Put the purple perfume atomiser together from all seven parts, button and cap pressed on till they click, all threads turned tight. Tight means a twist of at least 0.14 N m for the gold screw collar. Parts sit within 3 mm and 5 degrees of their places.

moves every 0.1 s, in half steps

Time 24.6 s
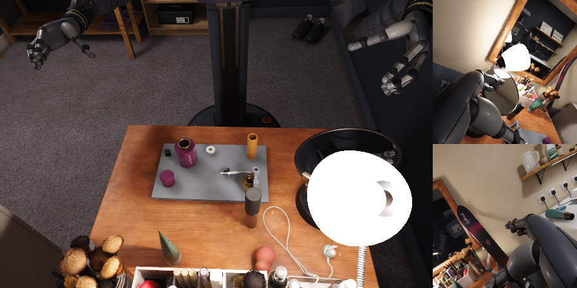C551 R408598403546526415422467448096t515488623i521606624m504606625r487607622l472604602e422612532 L573588370411539478477502597096t515512623i521394624m504394625r487393622l472396602e608627463

hold
Rm500498500
Ri498500500m500481499r500489501l500498501
Ri496500500m500456485r500458494l502476507
Ri495500500m502446462r502437467l506446496
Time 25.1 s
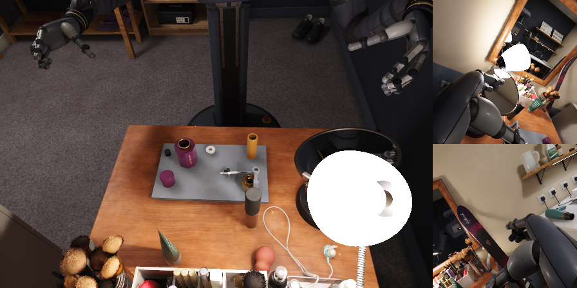C551 R408598403546526415422467448085t515488623i518605624m504571616r487575619l473588608e422612532 L573588370411539478477502597096t515512623i521394624m504394625r487393622l472396602e608627463

Rm502460457r503451448l507440468
Ri498500500m502484470l505463455
Rl501490466
Rm500499494l500500486
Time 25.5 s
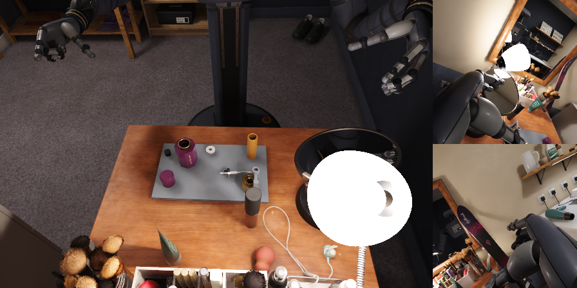C551 R408598403546526415422467448072t515488623i515605624m506544578r490540571l479538564e422612532 L573588370411539478477502597096t515512623i521394624m504394625r487393622l472396602e608627463

Rt500501500i500499500m500500496r500501495l500501494
R507502484502500500500t500509501i500491501m500500497
R518506461506500501500t500514501i500488501
R528512436508502500500t500515501i500485501r500500499
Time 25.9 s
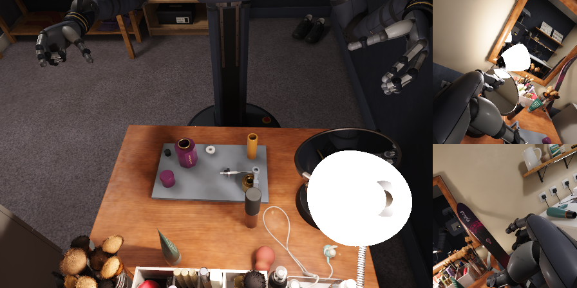C551 R411599397545529416422468447055t515499624i515594625m506544575r490541566l479539560e424619526 L573588370411539478477502597096t515512623i521394624m504394625r487393622l472396602e608627463

R534514416512502499500t500513500i500486500
R538516409514502499500t500513500i500487500
R540516408513502501500t500513500i500488500
R551518418513502501500t500508500i500493500m500500499l500500499
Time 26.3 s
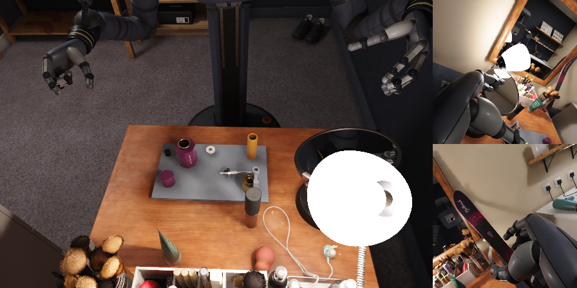C551 R419603377544536418421473445030t515515624i515577625m506544574r490540566l479539560e431635499 L573588370411539478477502597096t515512623i521394624m504394625r487393622l472396602e608627463

R567520435515502501500t501524496i502477496m500500497r500500497l501501498e530524419
R581522459515502501500t500502500i500498500m500499500r500499500l501500500e517510457
R591524485513502501500t500505499i500495499m500500501r500500501e511504487
R595524502512500499500t499491501i498510501l500500501e510504500
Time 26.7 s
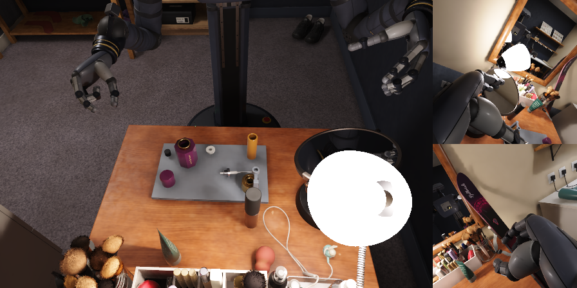C551 R438609370543545422420479444016t515524623i516569624m506543574r490540566l479539559e437639488 L573588370411539478477502597096t515512623i521394624m504394625r487393622l472396602e608626463

R597526510512500499500i499506501e506502499
R596526508513502501500e503502493
R596526508513502501500e500502482
R596526508515500501500e498502472
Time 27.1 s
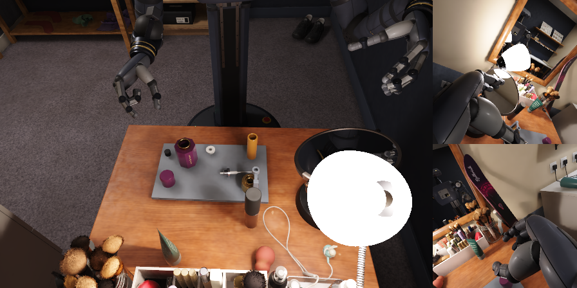C551 R460615372542552426419485443025t515519624i515575626m506544574r490540566l479539560e438640486 L573589370411539478477502597096t515512623i521394624m504394625r487393622l472396602e608627463

R596526508515500501500e499502461
R596526508514500499500e515504458
R598526508512500499500e520504452
R600526507513500501500e515500441
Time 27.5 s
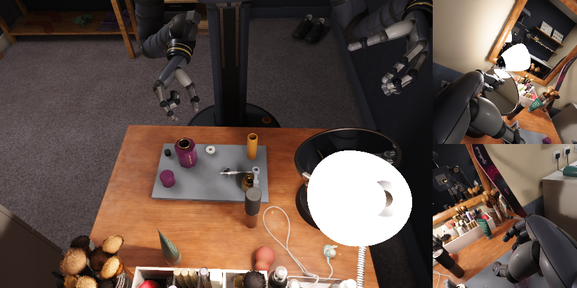C551 R479620374542558430418490443026t515519624i515575626m506544574r490540566l479539560e441640477 L573588370411539478477502597096t515512623i521394624m504394625r487393622l472396602e608627463

R598526508515500501500e515496431
R596526508514500499500e520494426
R596526508514500499500e531492429
R596528508515500501500e557496452
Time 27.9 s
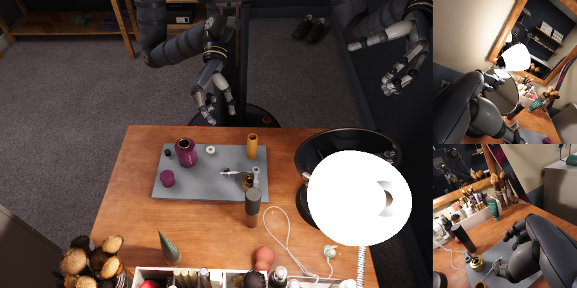C551 R503627376541566437418496443026t515519624i515575626m506544574r490540566l479539560e446639462 L573588369411539478477502597096t515512623i521394624m504394625r487393622l472396602e608627463

R594526509513500501500e577498476
R575528503510500500500e561500490
R544534496506500499500e532500497
R517528494
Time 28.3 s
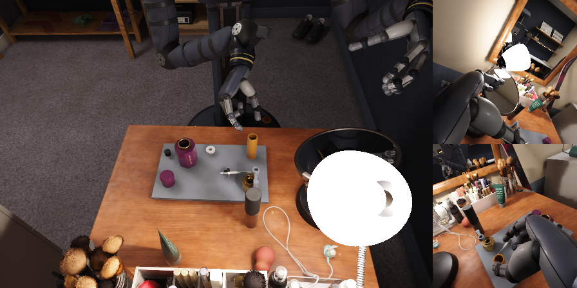C551 R517634376540570441417500444026t515519624i515575626m506544574r490540566l479539560e459639458 L573589370411539478477502597096t515512623i521394624m504394625r487393622l472396602e608627463

R503512497
hold
hold
R500502500
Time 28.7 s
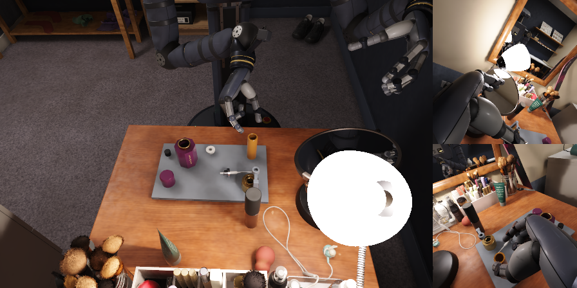C551 R517635376541570441418500443026t515519624i515575626m506544574r490540566l479539560e459639459 L573588370411539478477502597096t515512623i521394624m504394625r487393622l472396602e608627463

R501516496
R504530493
R506534492
R506532492t501504501i500495500
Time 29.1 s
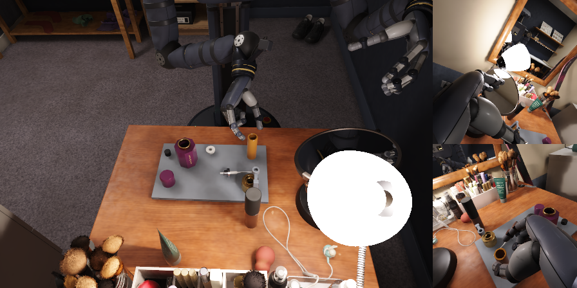C551 R518641374541570441418500443025t515519624i515575626m506544574r490540566l479539560e458639460 L573588370411539478477502597096t515512623i521394624m504394625r487393622l472396602e608627463

R505526495502500500500t501505501
R503520495t500505500i500495500
R501510498t500505499i500495499r500500499
Rt500501500i500499500r499500500
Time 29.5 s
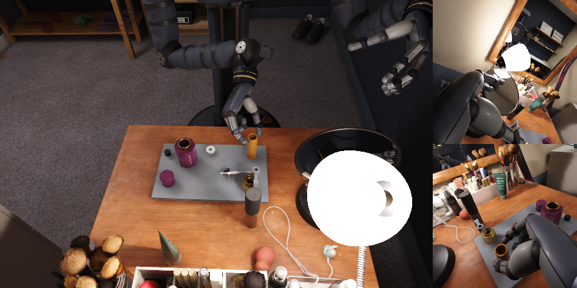C551 R519645374541570441418501443016t515525624i515569625m506544574r490540566l479539560e459639460 L573588370411539478477502597096t515512623i521394624m504394625r487393622l472396602e608627463

R500500500
Rt500503500i500496500
Rt500505500
Rt500505500i500495500r501500500
Rt500505500i500495500
Rt500504499i500495499
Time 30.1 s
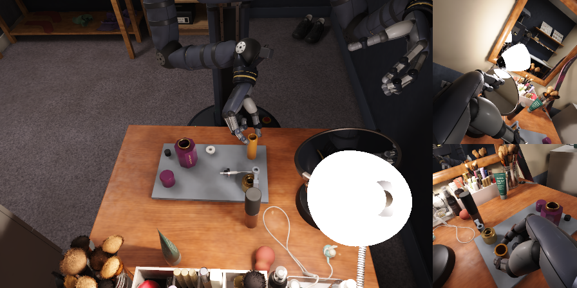C551 R519645374541570441418501443011t515528625i515566626m506544574r490540566l479539560e459639460 L573588370411539478477502597096t515512623i521394624m504394625r487393622l472396602e608627463

Rt500509497i501490497m500500497r500500497l500500498
Rt501514495i502486495
Rm500500497r500500497l501500497
Rt501516496i502487496m500500497r500500497
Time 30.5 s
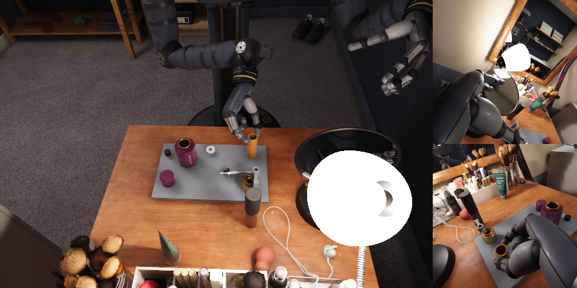C551 R519645374541570442418501443010t515529624i515564625m506544571r490540563l479539557e459639460 L573588370411539478477502597096t515512623i521394624m504394625r487393622l472396602e608627463

Rt501515496m500500497r500500497l501501498
Rm500500497r500500497l500500498
hold
Ri502486496m500500497r500500497l500500498
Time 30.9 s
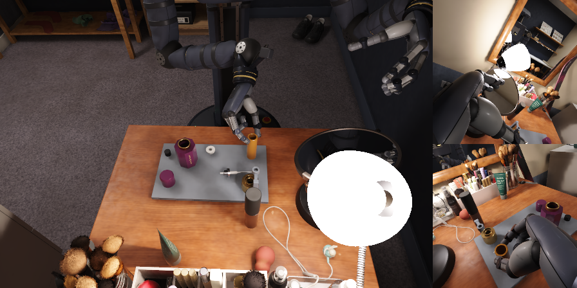C551 R519645374541570441418501443010t515529624i515564625m506544568r491540560l479539555e459639460 L573588370411539478477502597096t515512623i521394624m504394625r487393622l472396602e608627463

R498486500
R492464500m500500497l500501498e497496486
R471450499m500500497r499501498l500501498
R441450495
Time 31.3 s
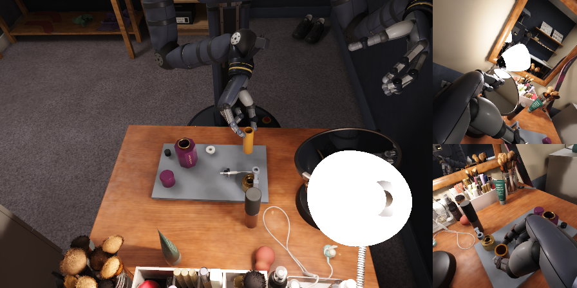C551 R514637373541570442418501443010t515529624i515564625m506544564r490541557l479541552e457639458 L573588370411539478477502597096t515512623i521394624m504394625r487393622l472396602e608627463

R421452496
R413452496m500501499r500502499l500501499e443496495
R413452496e440492491
R415452495e445490492
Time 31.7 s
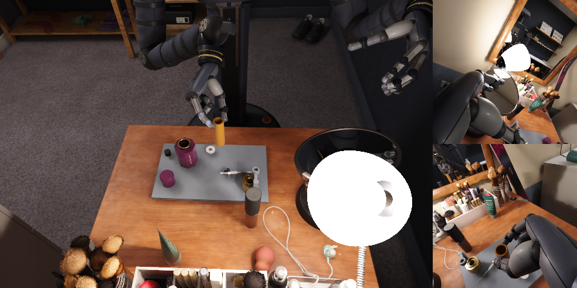C551 R495626372541570442418501443010t515529624i515564625m506545562r490542556l478542551e446638458 L573588370411539478477502597096t515512623i521394624m504394625r487393622l472396602e608627463

R415460495e444490499
R413472496e438488506
R421488496
R440502498
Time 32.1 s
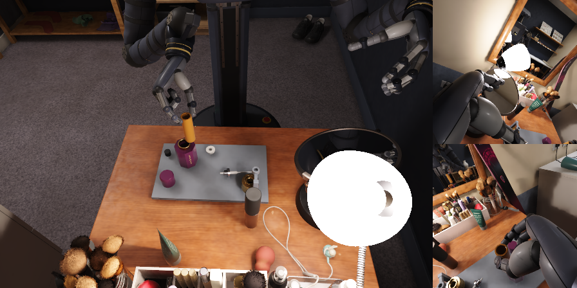C551 R477622371541570442418501443010t515529624i515564625m506545562r490543556l478542551e433636459 L573588370411539478477502597096t515512623i521394624m504394625r487393622l472396602e608627463

R465508498
R485504499
hold
hold
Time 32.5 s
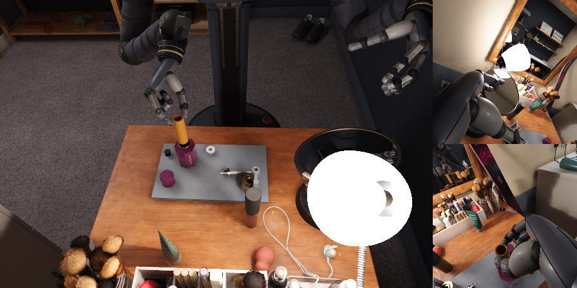C551 R474622371541570442418501443010t515529624i515564625m506545562r490543556l478542551e429635462 L573588370411539478477502597096t515512623i521394624m504394625r487393622l472396602e608627463

hold
R502508501498500500500
R504514501
R502514501
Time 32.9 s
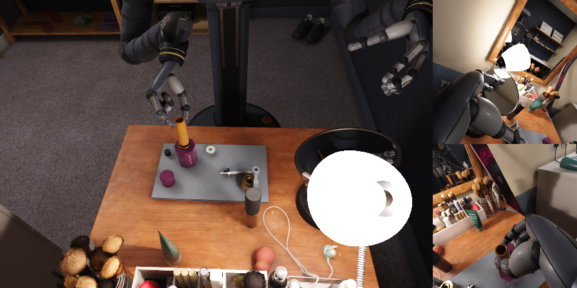C551 R475624371541570441418500443010t515529624i515564625m506545562r490543556l478542551e429635463 L573588370411539478477502597096t515512623i521394624m504394625r487393622l472396602e608627463

R500516500
R500524500
R500532500e490500519
R500540500e489500521
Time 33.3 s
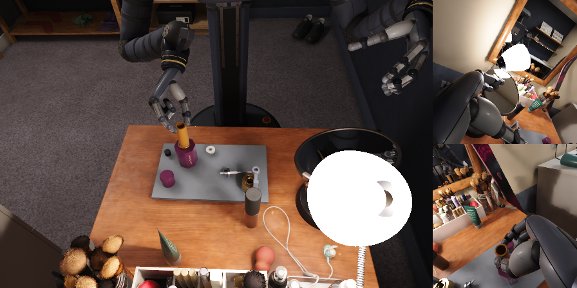C551 R475630371541570441418500443010t515529624i515564625m506545562r490543556l478542551e428636466 L573588370411539478477502597096t515512623i521394624m504394625r487393622l472396602e608626463

R498544500e491500523
R499542502e493502522
R500540502e494500520
R500534500
